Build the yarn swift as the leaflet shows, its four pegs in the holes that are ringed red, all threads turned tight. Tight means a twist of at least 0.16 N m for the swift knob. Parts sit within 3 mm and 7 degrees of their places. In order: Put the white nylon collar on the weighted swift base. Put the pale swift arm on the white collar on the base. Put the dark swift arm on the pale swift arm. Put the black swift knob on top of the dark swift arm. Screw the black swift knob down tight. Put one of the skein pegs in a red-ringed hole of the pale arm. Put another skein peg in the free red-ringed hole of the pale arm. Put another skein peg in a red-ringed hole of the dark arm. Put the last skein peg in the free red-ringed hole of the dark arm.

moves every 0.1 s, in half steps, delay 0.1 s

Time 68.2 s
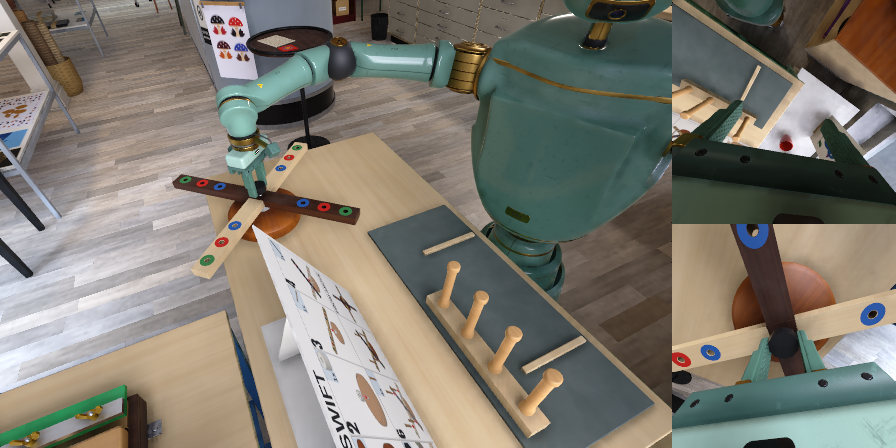C543 R441639425500600500453500412037e495579472 L612595310501600500569500427110e681560311

R501500496501612501500
R500500494501612501500
R500500494500612500500
R500500494499612501500
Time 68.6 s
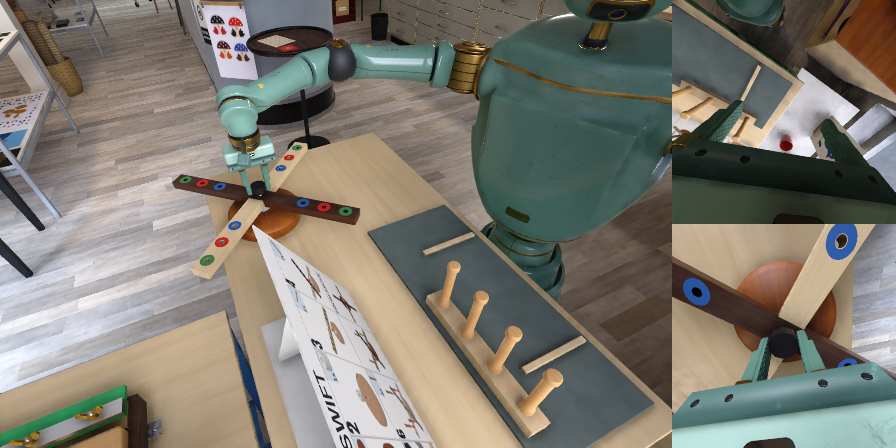C543 R442639426500600501401501483037e495581472 L612595310501600500569500427110e681560311

R498502493500612503500
R498502493500612503500
R497502494500612503500
R495502493500612503500
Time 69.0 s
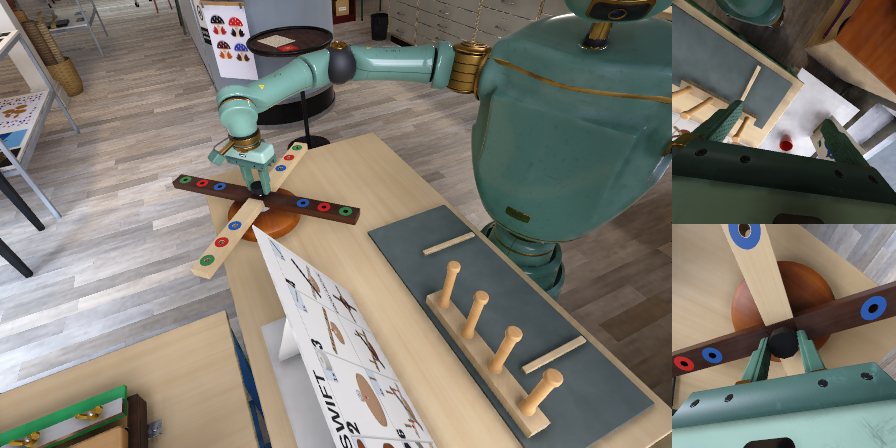C543 R442639425501600500420501560037e495582473 L612595310501600500569500427110e681560311

R495502493500612503500
R494502495502610504500
R494502495502610504500
R496502496503612503500
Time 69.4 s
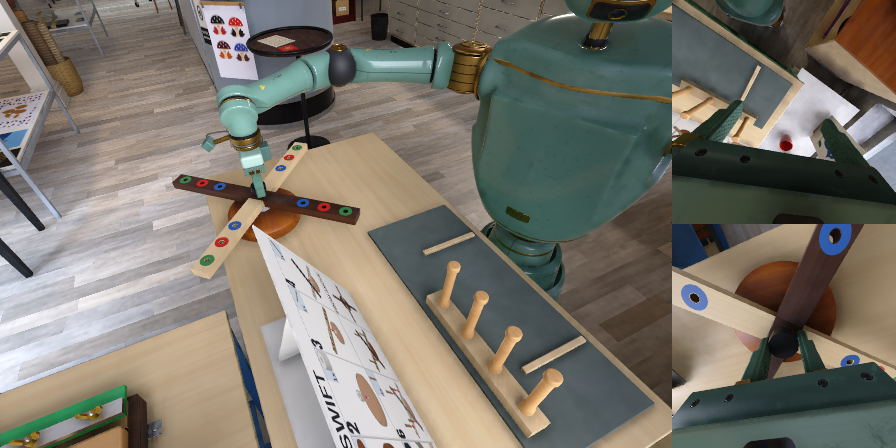C543 R442639425501600499479501598037e495583473 L612595310501600500569500427110e681560311

R494502497503612503500
R494502497503612503500
R496502499503612503500
R496502499501612501500
